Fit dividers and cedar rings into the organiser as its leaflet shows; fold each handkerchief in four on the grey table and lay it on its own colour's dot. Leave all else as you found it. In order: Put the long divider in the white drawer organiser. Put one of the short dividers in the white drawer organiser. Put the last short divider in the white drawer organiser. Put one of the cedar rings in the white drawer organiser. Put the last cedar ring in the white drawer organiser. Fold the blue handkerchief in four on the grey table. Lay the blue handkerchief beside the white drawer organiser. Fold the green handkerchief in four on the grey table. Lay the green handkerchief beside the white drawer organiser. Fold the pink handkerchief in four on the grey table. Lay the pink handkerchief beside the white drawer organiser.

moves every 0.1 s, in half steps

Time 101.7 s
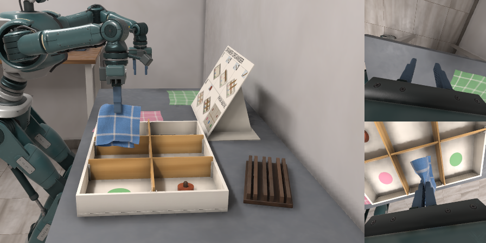C518 R457586526501599489510489401004e386544553 L449609759500600500599500510043e389541802

R506508476
R504502494498500500500
hold
hold
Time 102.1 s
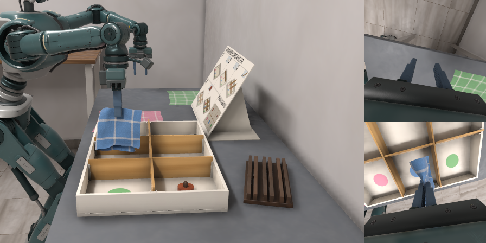C518 R458587523501599489510489401004e387544553 L449609759500600500599500510043e389541802

hold
hold
hold
hold
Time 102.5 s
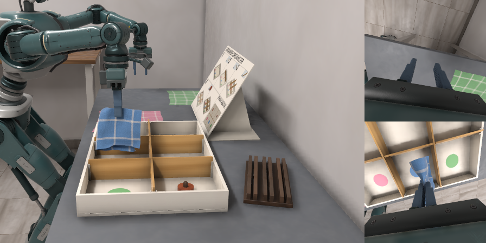C518 R458587523501599488510488401004e387544553 L449609759500600501599500510043e389541802

hold
R502518492492500500500
R504538482484500498500
R506552472482500498500
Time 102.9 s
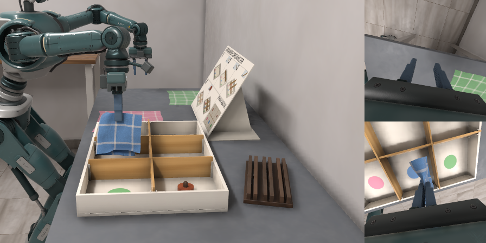C518 R459591521502598483510482402004e386546553 L449609759500600500599500510043e389541802

R504556470482500498500
R502558488484500500500
R500558510486500498500
R498554532488500498500
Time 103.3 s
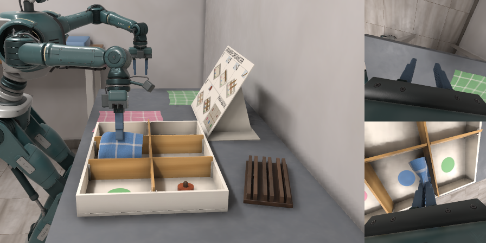C518 R459603519503596471510471405004e384549552 L449609759500600501599500510043e389541802

R494550546490500498500
R496548552492500500500
R496546550492500500500
R498544546492500500500
